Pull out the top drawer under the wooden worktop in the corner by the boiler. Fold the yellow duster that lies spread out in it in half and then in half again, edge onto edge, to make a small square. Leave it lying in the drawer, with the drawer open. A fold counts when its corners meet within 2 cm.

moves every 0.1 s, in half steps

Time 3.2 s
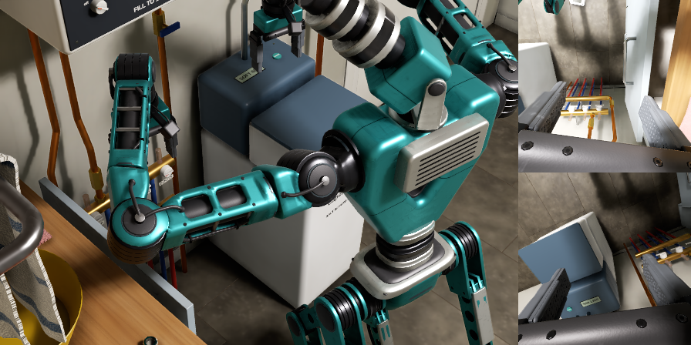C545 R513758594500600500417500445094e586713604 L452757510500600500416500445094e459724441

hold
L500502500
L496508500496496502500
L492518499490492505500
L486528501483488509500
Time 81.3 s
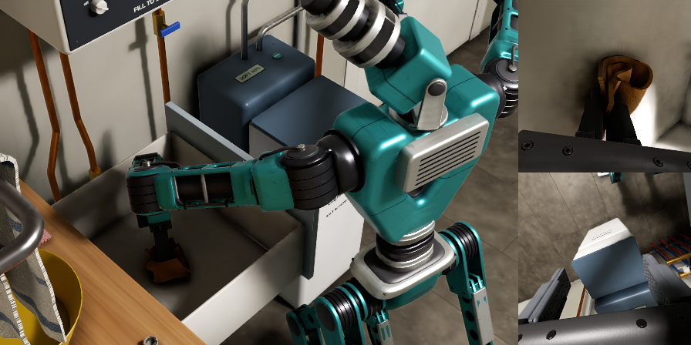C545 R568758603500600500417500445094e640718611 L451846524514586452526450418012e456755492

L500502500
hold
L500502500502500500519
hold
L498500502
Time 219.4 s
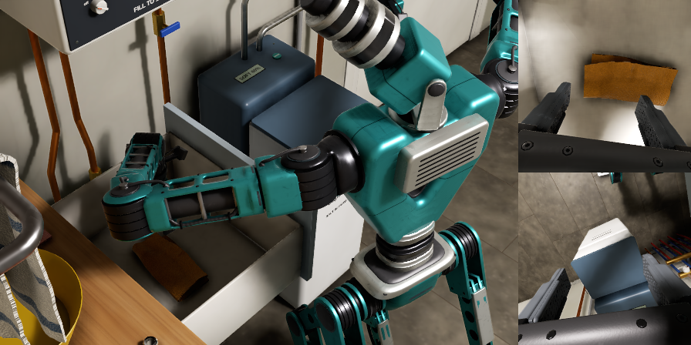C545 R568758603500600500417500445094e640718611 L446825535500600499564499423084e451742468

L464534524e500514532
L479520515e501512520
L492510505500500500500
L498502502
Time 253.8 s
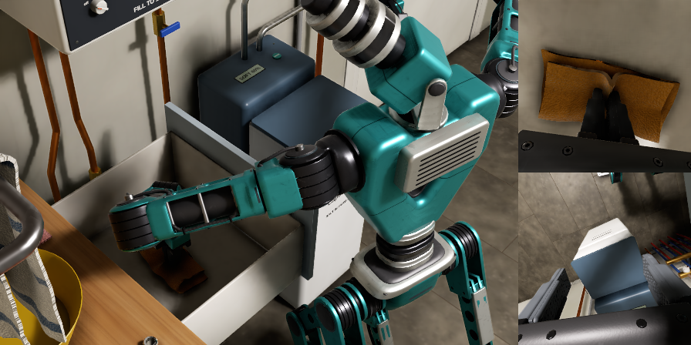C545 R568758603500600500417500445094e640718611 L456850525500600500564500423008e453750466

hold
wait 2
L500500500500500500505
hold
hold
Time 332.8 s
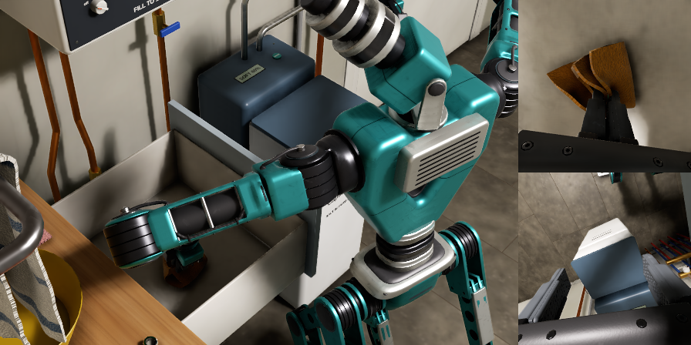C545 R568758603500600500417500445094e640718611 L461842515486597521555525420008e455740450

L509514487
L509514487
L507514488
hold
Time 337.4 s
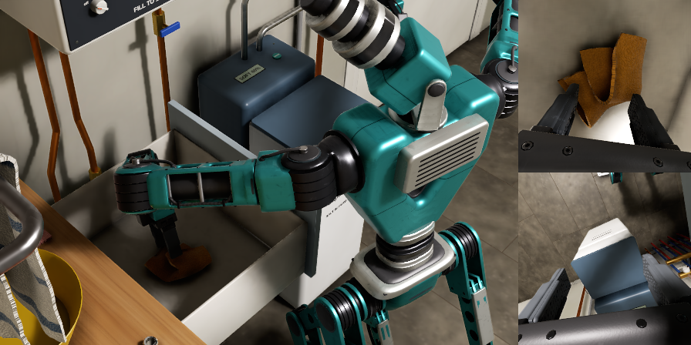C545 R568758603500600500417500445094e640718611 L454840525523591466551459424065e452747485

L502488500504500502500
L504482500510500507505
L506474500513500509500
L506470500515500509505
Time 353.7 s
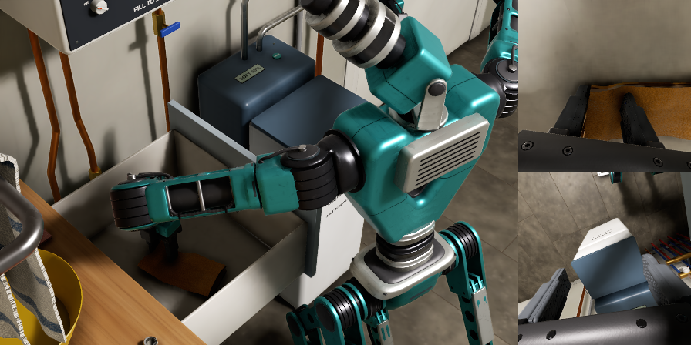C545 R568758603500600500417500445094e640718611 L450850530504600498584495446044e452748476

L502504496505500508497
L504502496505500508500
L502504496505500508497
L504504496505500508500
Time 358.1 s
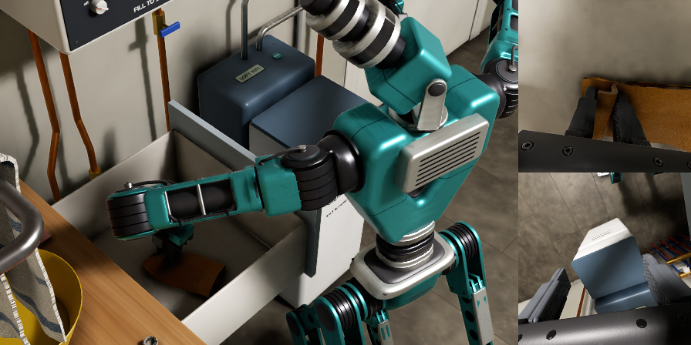C545 R568758603500600500417500445094e640718611 L452849529487599509583516446025e452746469

L500504498500500500497
hold
L500504500500500500497
hold
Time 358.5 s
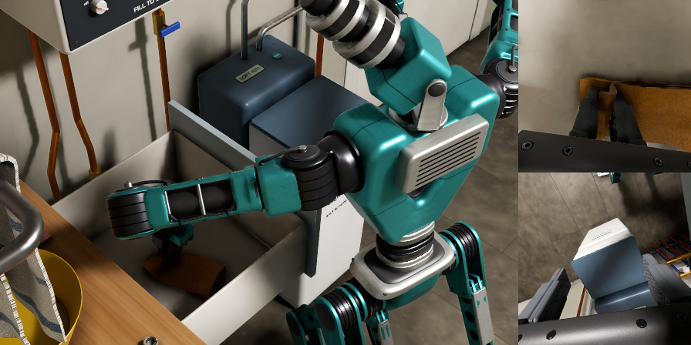C545 R568758603500600500417500445094e640718611 L452849529487599509583516446019e452746469

L498502500500500502497
L498502500500500500500
L498504500496500496500
L498504500494500494504
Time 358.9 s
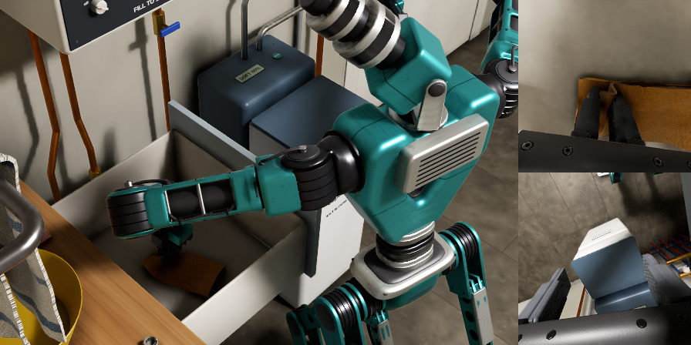C545 R568758603500600500417500445094e640718611 L452849529489599507583513446017e451746470

L498504500495500492500
L498504502493500489505
L498506500493500489500
L498504500493500489500
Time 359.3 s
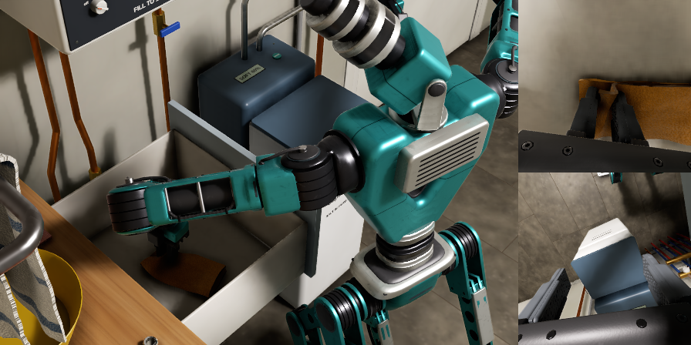C545 R568758603500600500417500445094e640718611 L452850529497600502584504446022e451746472

L498504500493500489500
L498504502493500487500
L498504502493500487500
L498504502493500489503
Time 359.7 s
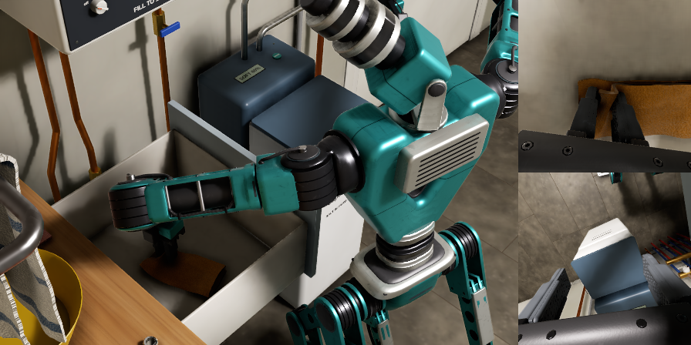C545 R568758603500600500417500445094e640718611 L452850529506600496584493446022e451747475

L498504500493500489500
L500504500493500487503
L502502500489500485500
L502502498489500483505
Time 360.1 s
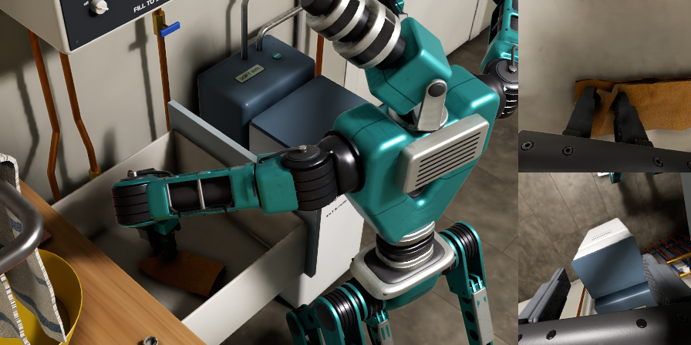C545 R568758603500600500417500445094e640718611 L452850529516598489583481447032e452748478

L504502498489500483500
L504502496491500485506
L506502496496500494500
L506506496500500500506
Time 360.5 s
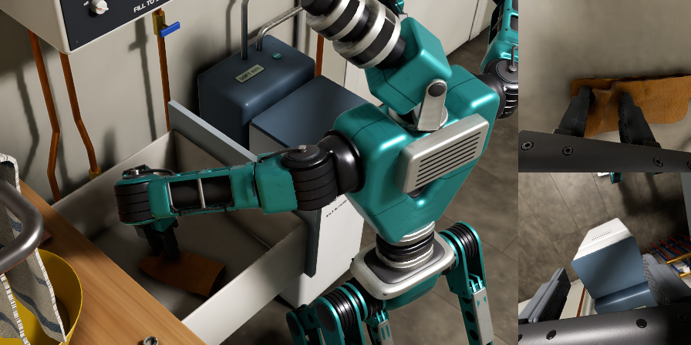C545 R568758603500600500417500445094e640718611 L452849529522596486581473448042e452750481

L508506495502500502500
L506508494504500504506
L508506495
L506508494502500502506
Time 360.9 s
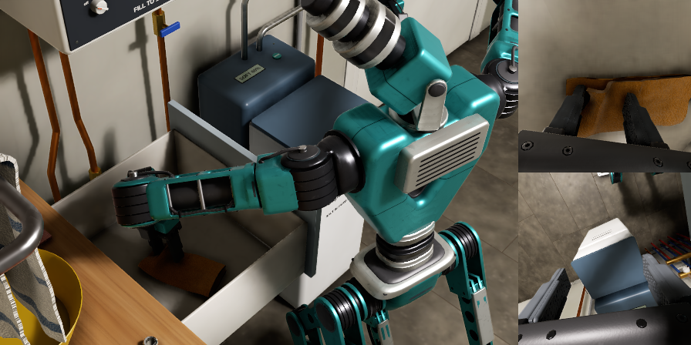C545 R568758603500600500417500445094e640718611 L454849528519597488582477447054e452749479

L508506495502500504500
L506508494502500504506
L509506493502500502500
L506506494502500502500
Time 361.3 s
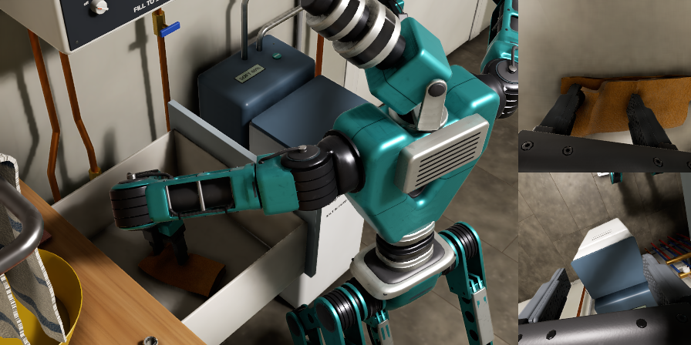C545 R568758603500600500417500445094e640718611 L455849527516598490583482447062e452748476

hold
hold
hold
L502506496500500502500
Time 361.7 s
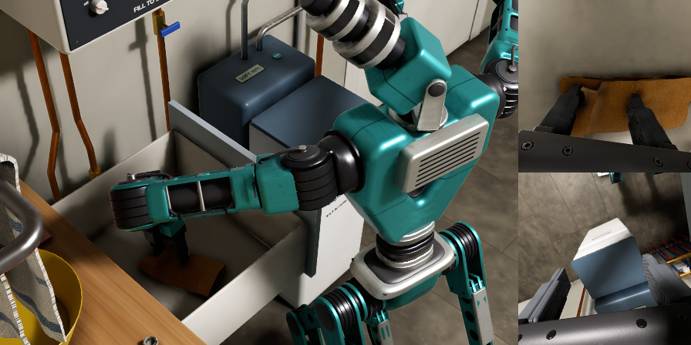C545 R568758603500600500417500445094e640718611 L455849527514599491583483447062e452748476

L502508496504500506500
L502510496505500508500e498492498
L502510496505500510503e500496496
L502508496503500508500e500500494
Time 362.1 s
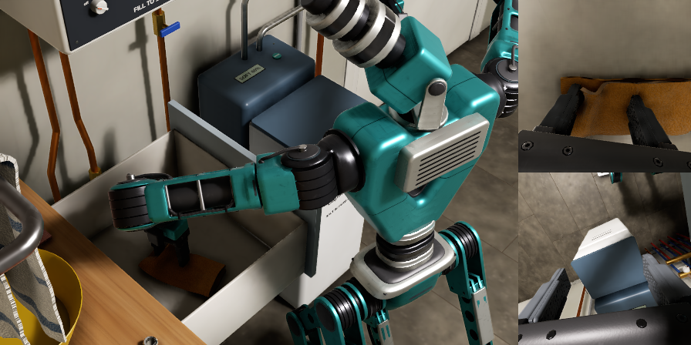C545 R568758603500600500417500445094e640718611 L455850527506600496584492446061e451747474

L504506494502500502505
L504506494500500500500
L504506496500500500503
hold
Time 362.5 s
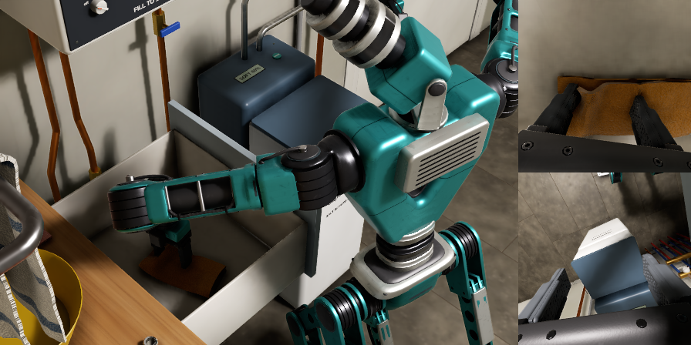C545 R568758603500600500417500445094e640718611 L456850527505600497584494446069e451746473

L504506496498500500503
L504506494
L504506494500500500503
L506506494
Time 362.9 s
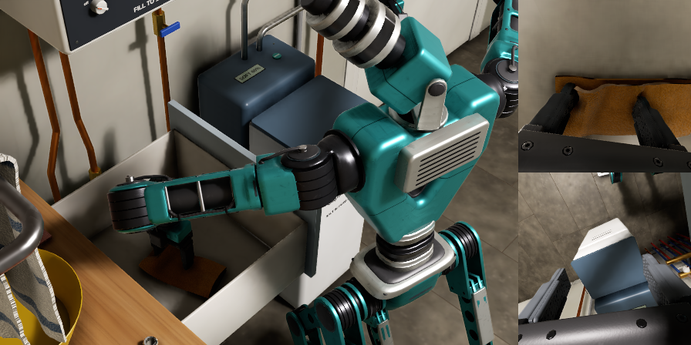C545 R568758603500600500417500445094e640718611 L456850526504600497584495446075e451746473

L504506494498500498503
L504504494498500498500
L504506494
hold
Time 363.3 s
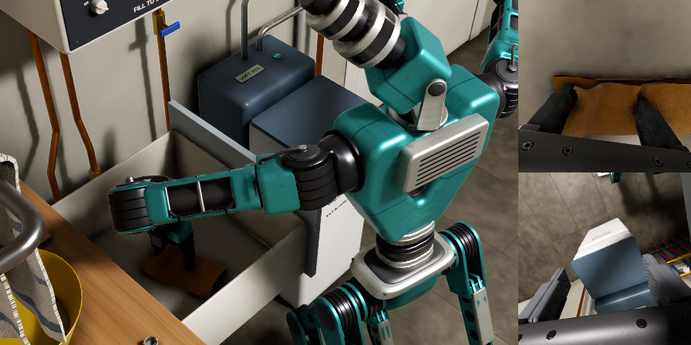C545 R568758603500600500417500445094e640718611 L457850526504600497584495446077e451746473

hold
hold
L504506496498500500503
L504506494500500500506
L506504494
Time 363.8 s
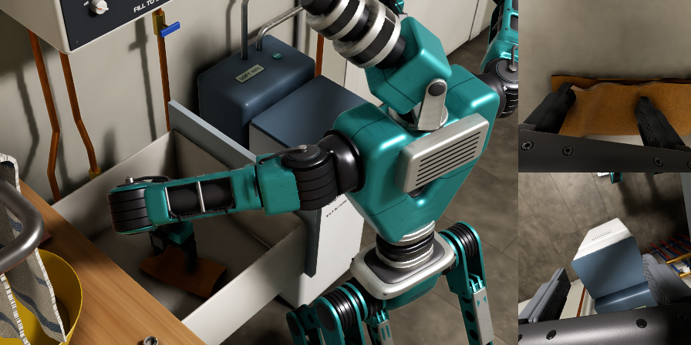C545 R568758603500600500417500445094e640718611 L457850526504600498584495446083e451746472

L504504494498500498504
hold
L504506496498500500503
L504506494
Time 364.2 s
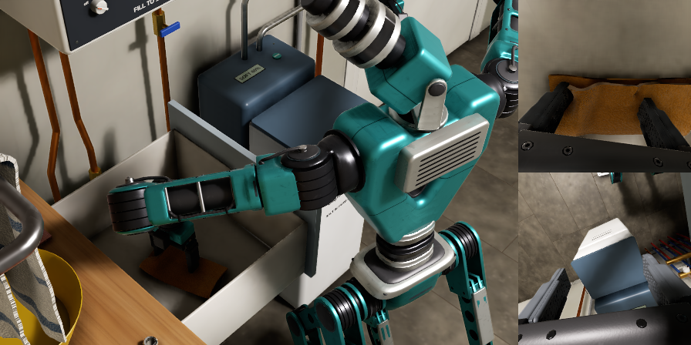C545 R568758603500600500417500445094e640718611 L458850525504600497584495446089e451746472

L504506494500500500503
hold
L504506496
hold
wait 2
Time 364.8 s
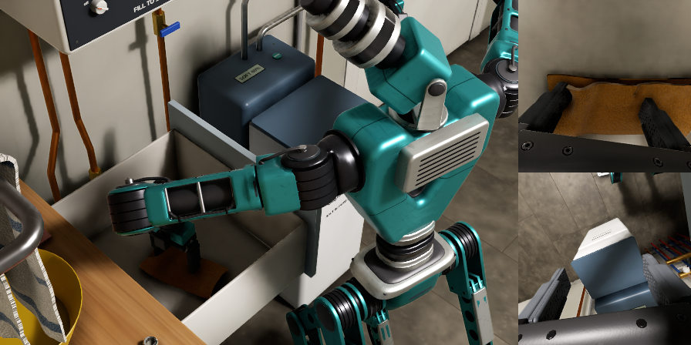C545 R568758603500600500417500445094e640718611 L458850525504600498584496446092e451746472

L504504496496500496500
L504502496495500492500
L502500496493500489500
L502498496493500489500
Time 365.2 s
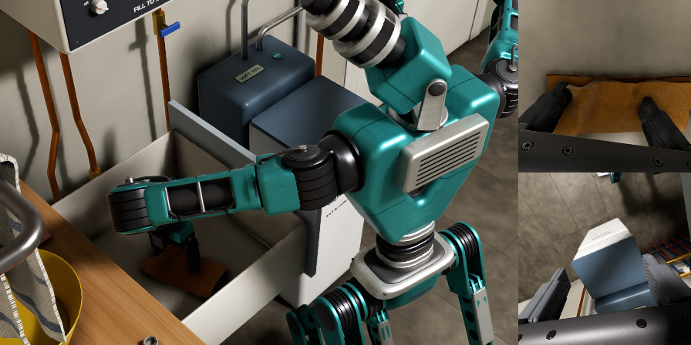C545 R568758603500600500417500445094e640718611 L458849525508599495584490446092e451746472

L502498496491500487500
L502498498491500487500
L502498498493500489500
L502500498495500490500
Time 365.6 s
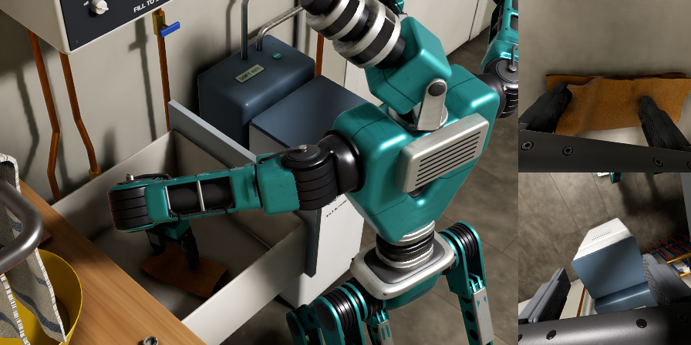C545 R568758603500600500417500445094e640718611 L458848525515598490583482447092e451746474

hold
hold
hold
L502496498
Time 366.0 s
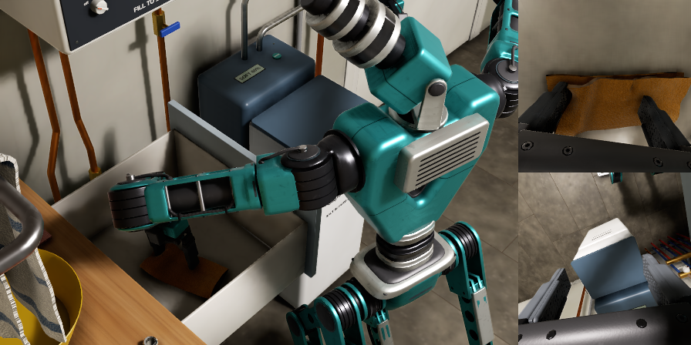C545 R568758603500600500417500445094e640718611 L458848525517598490582480447092e451747475

L500490498
L500484500
L500480502500500500500
L500480500500500502500
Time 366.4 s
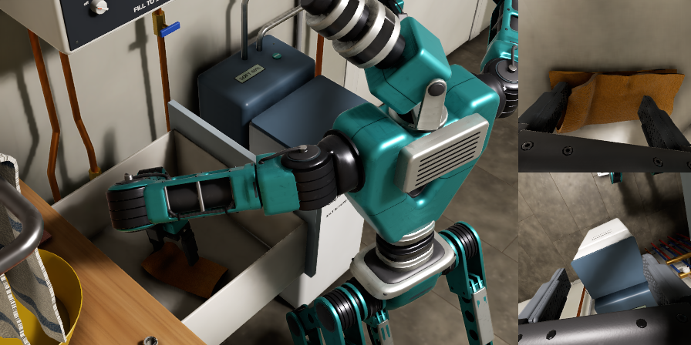C545 R568758603500600500417500445094e640718611 L458844525517598489582480447092e451745473

L504480498
L510472499502502502500
L516466497504502502500
L518464495504502502500e500480478
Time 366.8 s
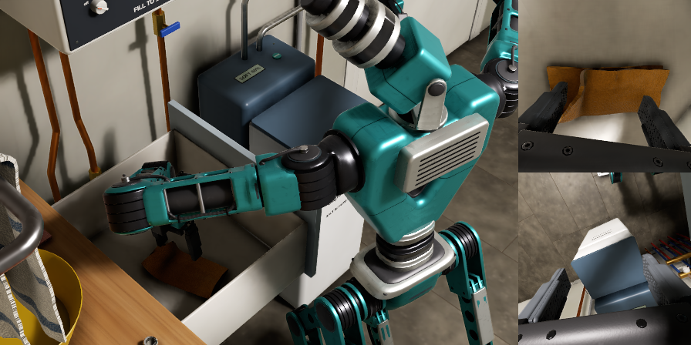C545 R568758603500600500417500445094e640718611 L461838524515598491582482446092e451742469

L520464495504502502500e499480480
L520464493502502502500e499480480
L520464493502502502500
L518470497502502502500
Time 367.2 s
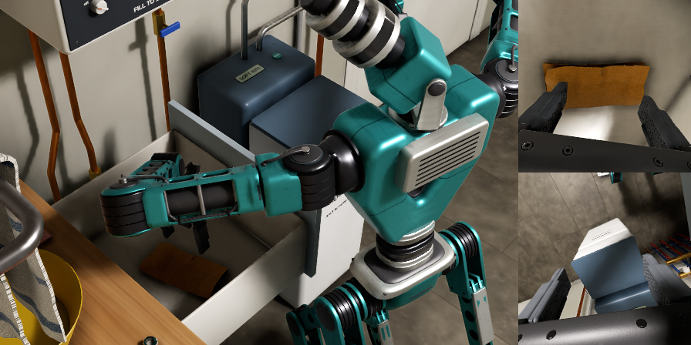C545 R568758603500600500417500445094e640718611 L465830523513599493581485444092e451738465

L512480497502502502500
L506490498
L502496500
hold
hold
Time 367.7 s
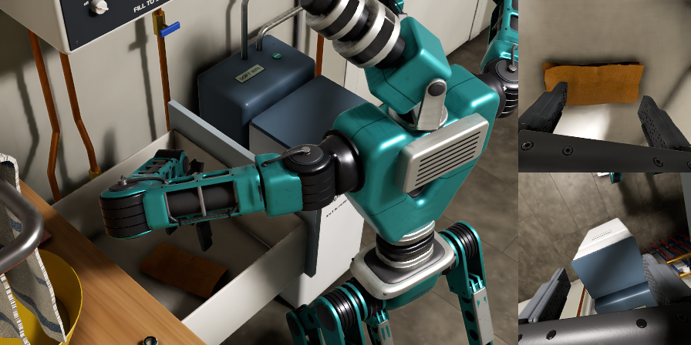C545 R568758603500600500417500445094e640718611 L467827523512599493581486443092e451737463

L494510504502498500500
L485520507502498502500
L479528509502498504500
L475530512502496506500
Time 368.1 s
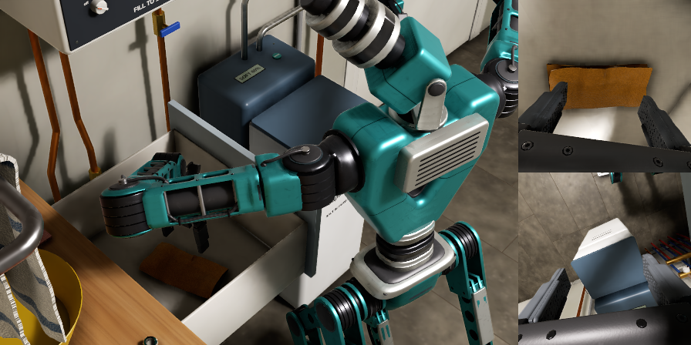C545 R568758603500600500417500445094e640718611 L464831524511599495582488444092e451738465

L473532514502496506500
L475534512502496506500
L475534512504496506500
L475532512504496506500
